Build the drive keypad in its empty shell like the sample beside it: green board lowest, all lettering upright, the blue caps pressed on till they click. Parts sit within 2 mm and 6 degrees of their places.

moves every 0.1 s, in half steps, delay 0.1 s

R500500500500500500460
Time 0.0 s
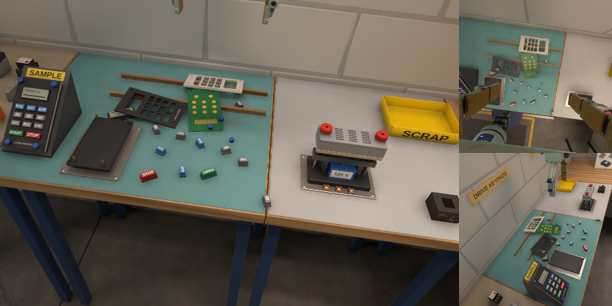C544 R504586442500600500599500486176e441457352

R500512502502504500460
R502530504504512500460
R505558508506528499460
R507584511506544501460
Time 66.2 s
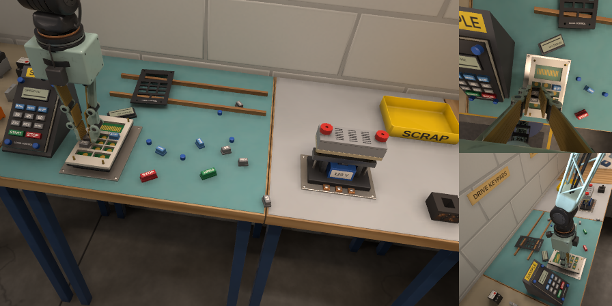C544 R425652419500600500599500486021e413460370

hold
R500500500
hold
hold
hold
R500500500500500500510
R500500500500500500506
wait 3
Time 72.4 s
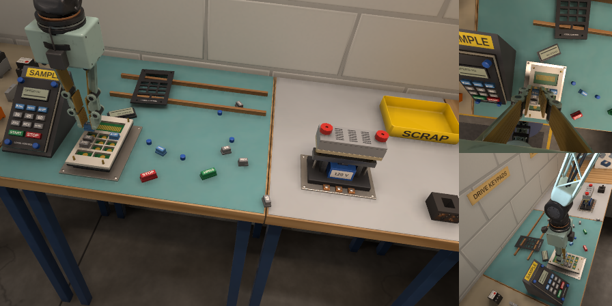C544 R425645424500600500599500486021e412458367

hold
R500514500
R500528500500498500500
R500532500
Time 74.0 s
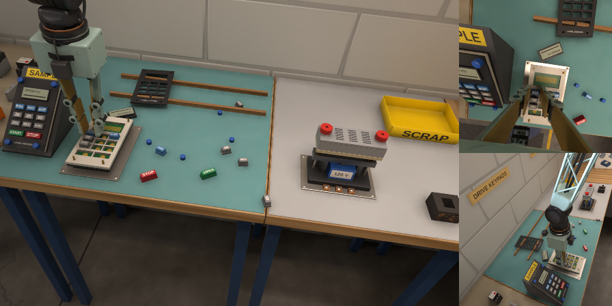C544 R426650424500600500599500487027e413461372

R548464500500528500500
R580480499500550500500
R598490497500568500500
R600496497500580500500
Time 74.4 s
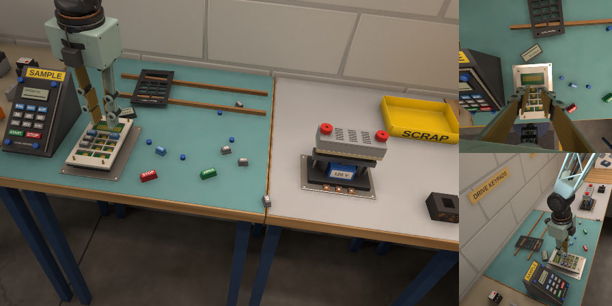C544 R438644423500600500592500461033e417458366

R594500500498584500500
R588502498498584498500
R584502497500582496500
R580500497500582496500
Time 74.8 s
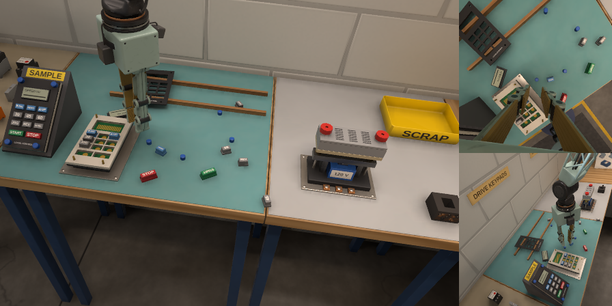C544 R458644423498600500552501415033e430460365

R578500497500582496500
R578502499498582496500
R578500499500582496500
R578502499500582496500
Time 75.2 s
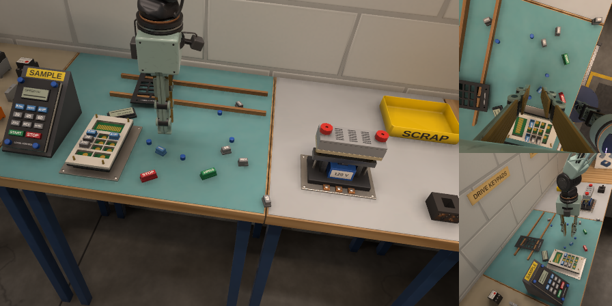C544 R472643422499600500500500400033e439462364

R580500497500582496500
R586502498500582496500
R590504496500582498500
R592514498500580498500
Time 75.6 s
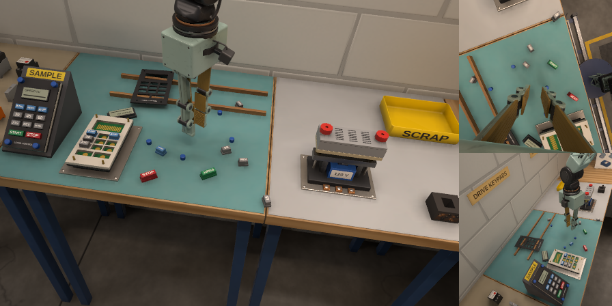C544 R490644422499600500442499419033e449466363

R590532498500574496500
R570546498500558496500
R540548498500536496500
R514534501502516496500
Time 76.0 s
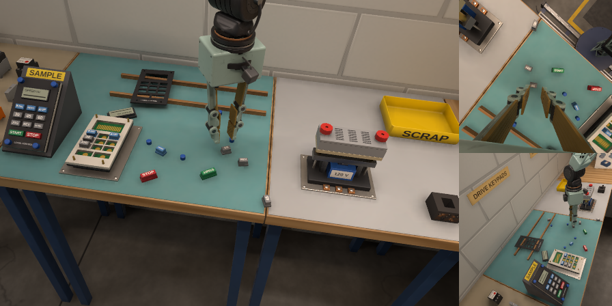C544 R509651421498600499407498463033e461473364

R500516502502504496500
hold
hold
hold
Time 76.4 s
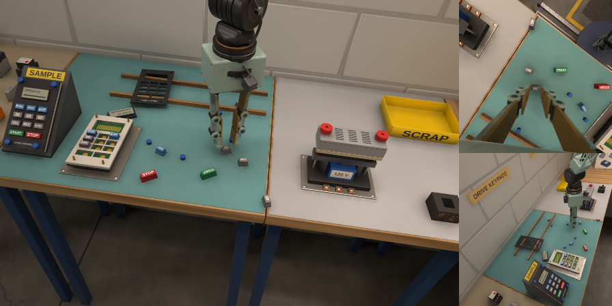C544 R510654421499600500405499467033e464476366

R500512500
R500522500
R500524500
R500516500500500500483
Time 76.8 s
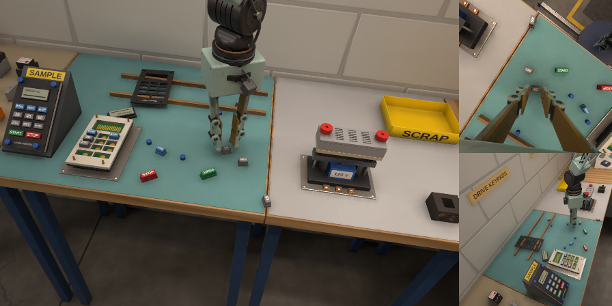C544 R510657421500600500406500467033e464477367

R500510500
hold
hold
hold
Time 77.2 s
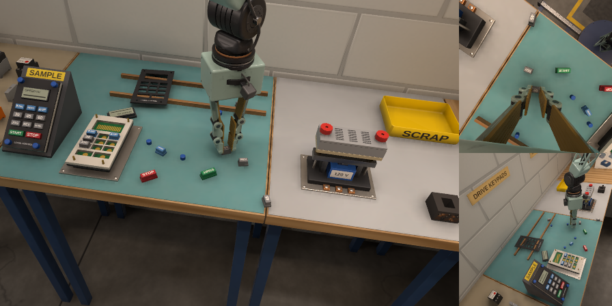C544 R510659421500600500406500467021e465479368

hold
R500496500500500500494
R500480500500498500500
R496458500500494500500
R478438498500472500500
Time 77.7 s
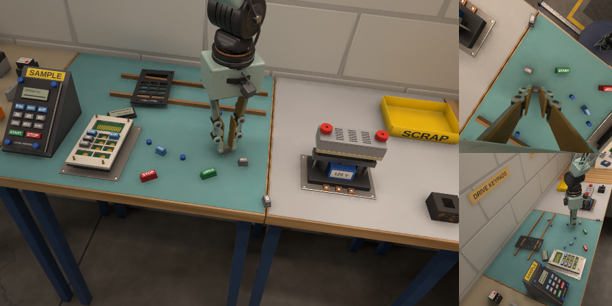C544 R510657421500600500406500466021e465477367

R457430496500446500500
R439444493498428500500
R429468492498422500500
R427488494498420502500
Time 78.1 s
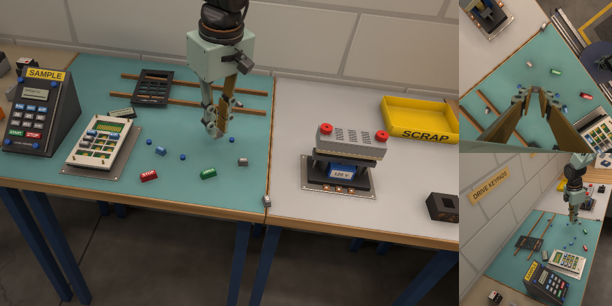C544 R502644420501600501423501436021e455468361

R429496492498420502500
R433500494498422504500
R435502496498422504500
R437498494498422502500
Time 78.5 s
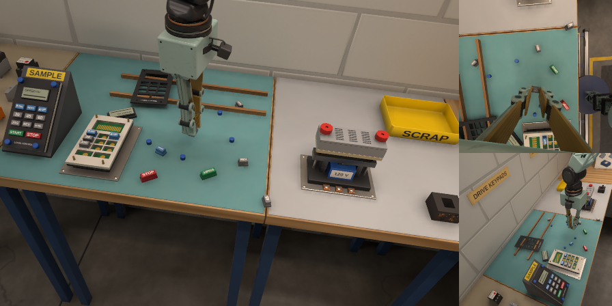C544 R487642419501600500473501404021e446463360

R435500494498420502500
R435500494500420502500
R435502494498420502500
R435498494498422502500
